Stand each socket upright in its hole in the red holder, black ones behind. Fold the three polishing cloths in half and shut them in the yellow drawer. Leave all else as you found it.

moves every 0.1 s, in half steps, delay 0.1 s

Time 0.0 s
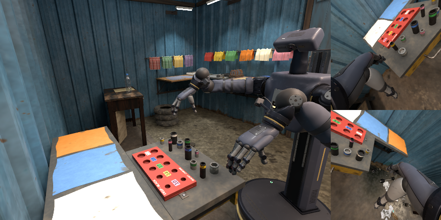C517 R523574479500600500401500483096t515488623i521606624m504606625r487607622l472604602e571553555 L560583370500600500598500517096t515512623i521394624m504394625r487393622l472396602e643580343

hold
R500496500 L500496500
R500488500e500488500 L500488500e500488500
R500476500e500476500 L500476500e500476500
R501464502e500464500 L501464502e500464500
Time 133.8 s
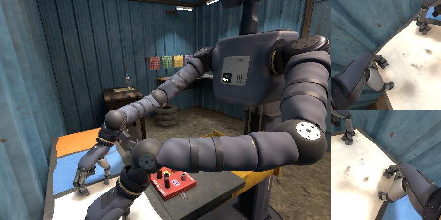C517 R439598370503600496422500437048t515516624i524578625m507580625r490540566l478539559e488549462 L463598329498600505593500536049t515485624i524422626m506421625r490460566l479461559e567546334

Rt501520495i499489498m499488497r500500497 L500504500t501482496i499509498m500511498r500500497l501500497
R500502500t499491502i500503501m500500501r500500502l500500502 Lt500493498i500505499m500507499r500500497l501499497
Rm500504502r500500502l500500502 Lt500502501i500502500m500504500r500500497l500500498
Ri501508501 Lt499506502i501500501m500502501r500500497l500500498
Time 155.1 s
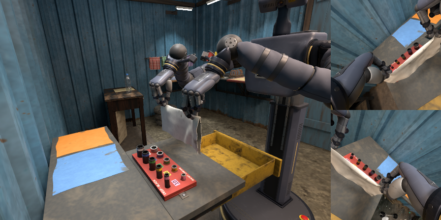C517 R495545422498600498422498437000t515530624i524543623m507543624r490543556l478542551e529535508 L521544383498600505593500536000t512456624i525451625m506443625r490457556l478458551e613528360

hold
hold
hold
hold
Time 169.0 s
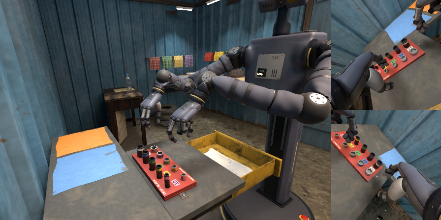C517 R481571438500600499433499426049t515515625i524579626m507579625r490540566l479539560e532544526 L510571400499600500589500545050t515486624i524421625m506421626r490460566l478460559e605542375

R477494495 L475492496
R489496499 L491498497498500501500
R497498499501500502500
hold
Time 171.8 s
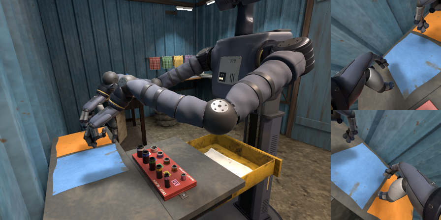C517 R418569435499600499424498435049t515515625i524579626m507579625r490540566l479539560e484542513 L442570393498600500594502533050t515486624i524421625m506421626r490460566l478460559e533539360

hold
hold
R497506497 L497506497
R492514494 L492514494
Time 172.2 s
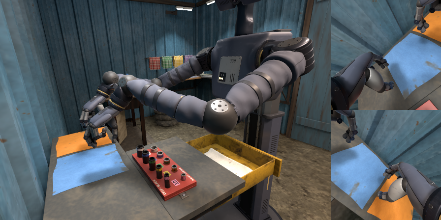C517 R418570435499600499424498435049t515515625i524579626m507579625r490540566l479539560e484542513 L442570393498600500594502533050t515486624i524421625m506421626r490460566l478460559e533539360

R484530491 L482530489
R474544486 L471544484
R468554481 L463554479
R466558480 L461558477
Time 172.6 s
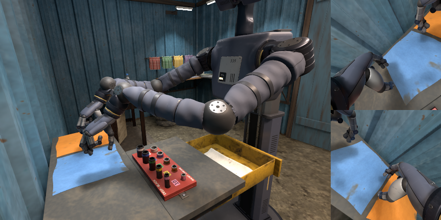C517 R414577433499600499424499435049t515515625i524579626m507579625r490540566l479539560e484543509 L437577391499600500594501533050t515486624i524421625m506421625r490460566l478460559e533540362

R468558481 L463558479
R471554484 L469554483
R480546490 L479546488
R489540493 L487540494
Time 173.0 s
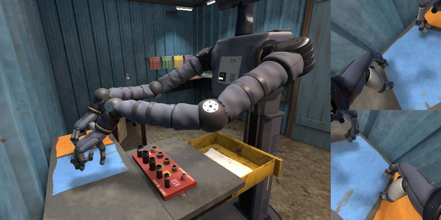C517 R407589429499600499424499435049t515515625i524579626m507579625r490540566l479539560e484544500 L430589386499600500595501533050t515486624i524421625m506421625r490460566l478460559e530541368

R497536497 L495536497
R500530500 L500530500
R500520500 L500520500
R500512500 L500512500
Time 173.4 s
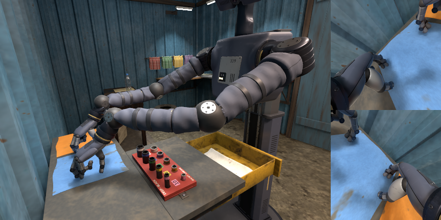C517 R406596428499600499424498435049t515515625i524579626m507579625r490540566l479539560e485546497 L429596386499600500594501533050t515486624i524421625m506421626r490460566l478460559e530543371

R500508500 L500510500
R502508499 L502508499
hold
R500506500 L500504500
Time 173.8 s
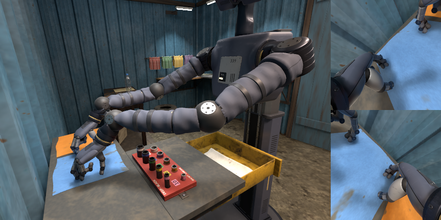C517 R406597428499600499424498435049t515515625i524579626m507579625r490540566l479539560e486546496 L429598386498600500594502533049t515485624i524421625m506421625r490460566l478460559e530543372

hold
Rt500499499
Rt501506500i500495500m500496500 Lt500495500i500504500m500505500
Rm500495500 Li500505500
Rt500505500i500494500m500495500 Lt500494500i500505500m500505500
Rt500505500i500494500m500495500 Li500505500m500505500
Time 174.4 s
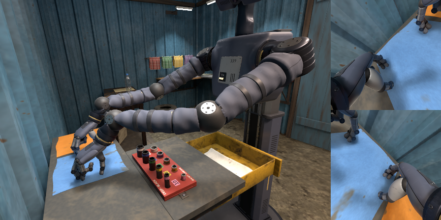C517 R406597428499600499424498435045t515515625i524576626m507576625r490540566l479539560e486546496 L429598386499600500594501533045t515484624i524424626m506424626r490460566l478460559e530543372

Rt500505500i500494500m500495500 Li500505500m500505500
Ri500494500m500495500 Lt501495500i500505500m500505500
Rt501506500i500493500m500495500 Lt501499500i500505500m500506500
Rt501507500i500493500m500495500 Li500505500m500506500
